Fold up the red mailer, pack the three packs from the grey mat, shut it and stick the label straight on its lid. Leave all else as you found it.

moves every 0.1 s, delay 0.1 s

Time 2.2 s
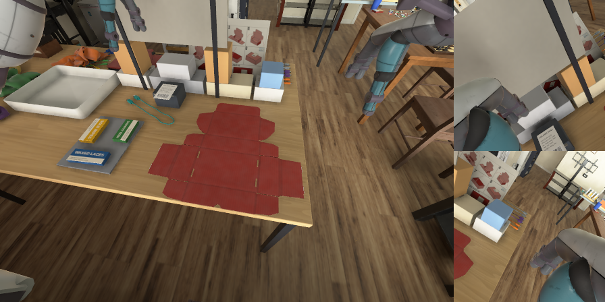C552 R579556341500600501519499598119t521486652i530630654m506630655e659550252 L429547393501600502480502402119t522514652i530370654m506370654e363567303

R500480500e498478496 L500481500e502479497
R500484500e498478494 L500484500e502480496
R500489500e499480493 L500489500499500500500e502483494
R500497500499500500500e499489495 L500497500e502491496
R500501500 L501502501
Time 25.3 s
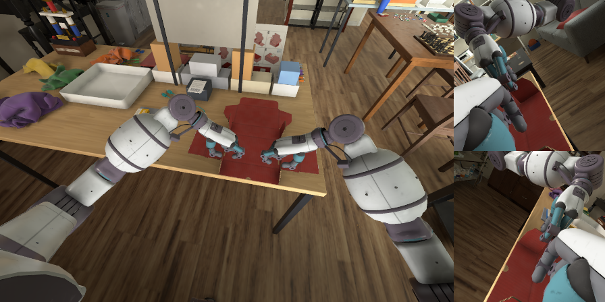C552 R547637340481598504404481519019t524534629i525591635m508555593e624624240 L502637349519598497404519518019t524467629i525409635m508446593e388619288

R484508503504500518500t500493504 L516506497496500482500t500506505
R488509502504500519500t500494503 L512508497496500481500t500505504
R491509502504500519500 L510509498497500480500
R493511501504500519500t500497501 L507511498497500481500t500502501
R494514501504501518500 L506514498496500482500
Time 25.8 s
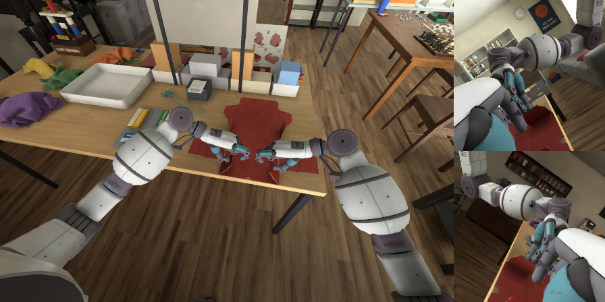C552 R539640341453588509414452517027t524526634i525591635m508555593e616632233 L510639347547588491414548517026t524474634i525409635m508446593e393629278

R495519501503500514500 L505519499497500486500
R495523501502500509500 L504523499498500491500
R497517501 L503517500t501501500
R499507500 L500507500
R502496500498500495500t500499500 L497495501501500506500t501502500
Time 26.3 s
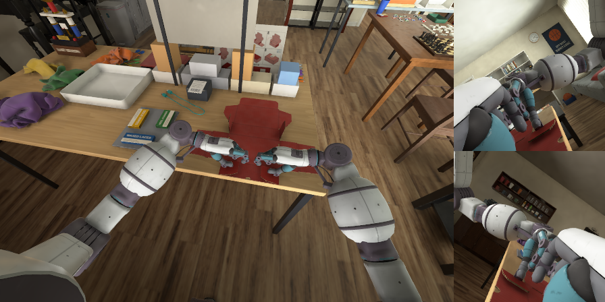C552 R537646342440579513423438514026t524526634i525591635m508555593e608639229 L512645347561579489423562516026t523473634i525409635m508446593e399636271

R507484500497500489500 L493483503502500512500
R515475499497500485500t501498500 L485475505503499516500t501503500
R522478495496500483500t501500499 L478477504503499516500t500500499
R527486493496500483500 L472486504503500516500
R531491495497500484500t500501500 L470491508503500515500
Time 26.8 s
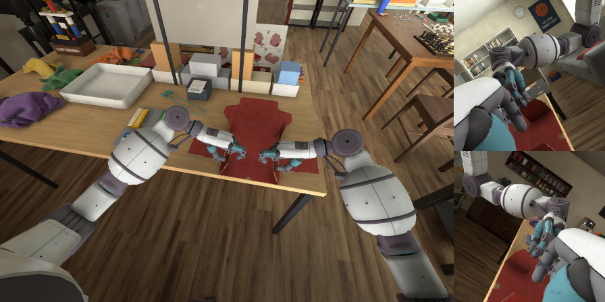C552 R544638340459591508411459517027t524525633i525591635m508555593e618631232 L505638348541591492411542517028t524475633i525409635m508446593e391628278

R535488503497500488500 L470488517502500513500
R537482513498500491500 L470482526501500510500
R542487519498500493500 L468487533501501508500
R545500519498500493500 L466499535501500507500
R547507519498500493500 L465507536501500506500
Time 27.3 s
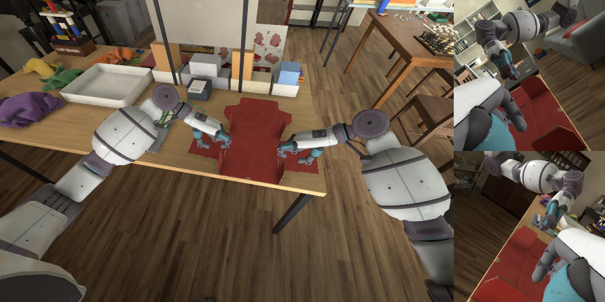C552 R563633344476597505405476519027t524526633i525591635m508555593e629620238 L488632359523597495405524519027t524475633i525409635m508446593e383616287

R547508519499500494500 L464508536502500506500
R546512519499500494500 L465513535502500506500
R544520517499500495500 L467519533501500505500
R539528516 L470528530
R533533514500500498500 L475531526501500502500
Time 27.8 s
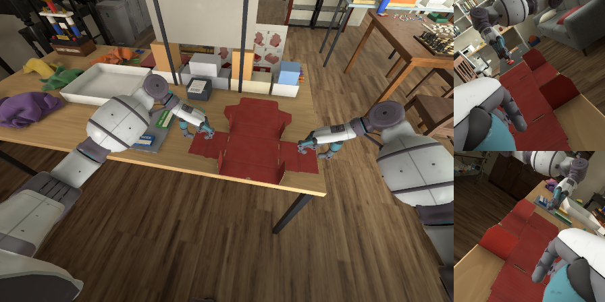C552 R586640353485599502403485519027t524526633i525591635m508555593e633613244 L471639376515599497403515519027t524475633i525409635m508446593e382610293

R519523509 L485524515
R507509504
hold
hold
hold
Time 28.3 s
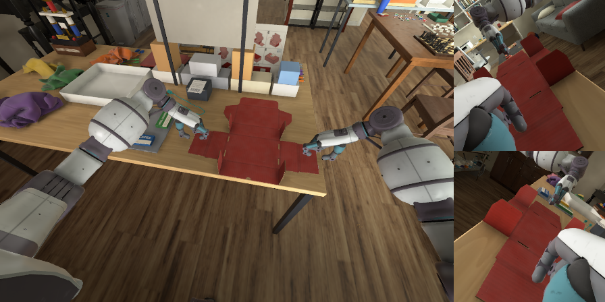C552 R593647357486599503403486519027t524526633i525591635m508555593e633613246 L465646382514599498403514519027t524475633i525409635m508446593e383610295

L500501501
hold
hold
hold
R499507500 L501508500
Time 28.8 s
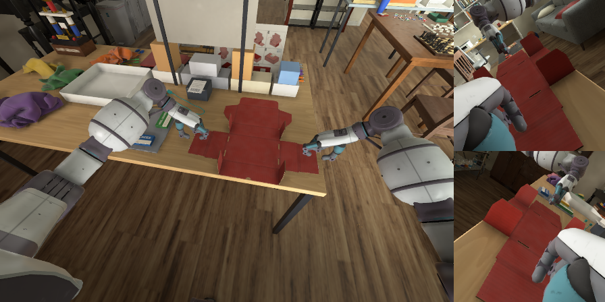C552 R593647356486599503403486519027t524526633i525591635m508555593e633613245 L465647382514599498403514519027t524475633i525409635m508446593e383610294

R499515500 L501516500
R498521500 L501521500
R499518500 L501518500
R496511501 L503512499
R493505501 L506505498
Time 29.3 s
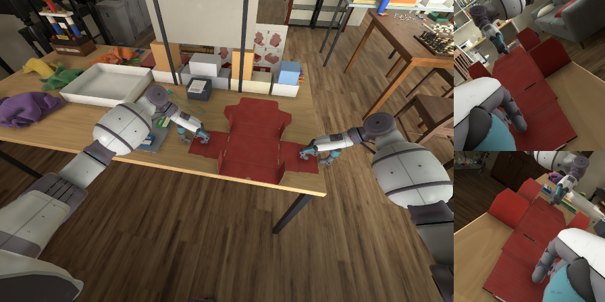C552 R593654357486599503403486519026t524526633i525591635m508555593e631615245 L466654382514599498403514519027t524475632i525409635m508446593e385612293

R491504501 L509503498t500500501
R491503502 L509502499
R492498502 L508498499
R492493502 L508492498e499497503
R491485502 L509484498t499497499
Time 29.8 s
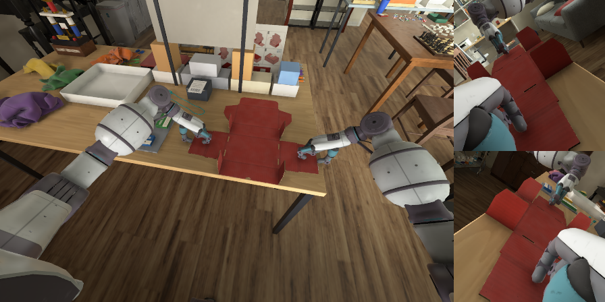C552 R590653357487599503403487519030t524523635i525591635m508555593e631615246 L468653381513599498403513519030t525477635i525409635m508446593e385613294

R488477502t500505497 L512477498t499495498
R484475503t499506496 L516476496t499493497
R480478503t499508495 L519478495t498491496
R476483504 L523483495t499490495
R473488505t499509496 L526487495t500490495
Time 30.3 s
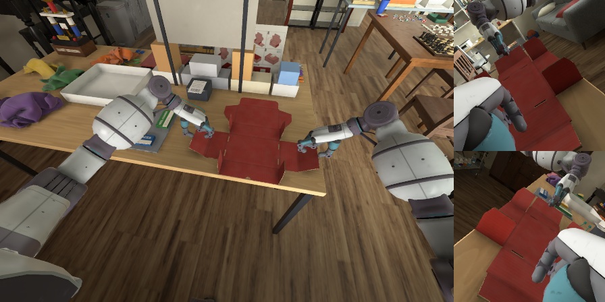C552 R587642358488599503403487519030t524523634i525591635m508555593e632614248 L472642381513599499403513519031t524479635i525409635m508446593e385610297

R472493506 L528493495t500491496
R473496507500500503500t501504499 L528496495498501498500
R474498507500500504500t501502501 L528497496498501497500
R477499506500500504500t500500502 L524499496499500496500t501499502
R494503502500500504500t500498503 L506503499499500495500t501501503
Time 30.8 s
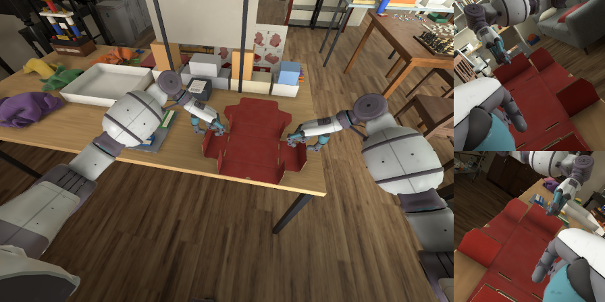C552 R574637360485599503403485519021t524531629i525591635m508555593e628615252 L484636378515599497403515519021t524469629i525409635m508446593e390611300

R513508497501500504500t500497504 L486508503499500495500t500503504
R526514494501500505500t499496505 L474513505499500496500t500505505
R526520495501500505500t499494505 L474519505499500495500t500507506
R525526496500500506500t500492506 L476526506498500494500t501509506
R521527497500500506500t501491507 L479527506497500494500t501511507
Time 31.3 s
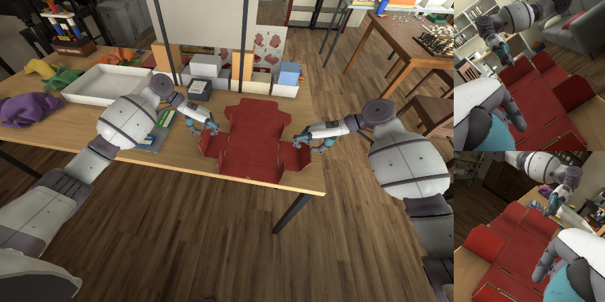C552 R582639360479598506404478519021t523531629i525591635m508555593e629616250 L477638381522597497404522519020t523468629i525409635m508446593e388612298

R517508501499499503500t502491508 L483509505498500499500t502510508
R510483505497500499500 L491485503499501504500t502508506
R501464514494502499500t502497503 L507461499501501507500t502503503
R495461518490505502500t501502498 L520455493501500507500t500498499
R489476521486506506500t500504497 L537471484501500507500t500495497
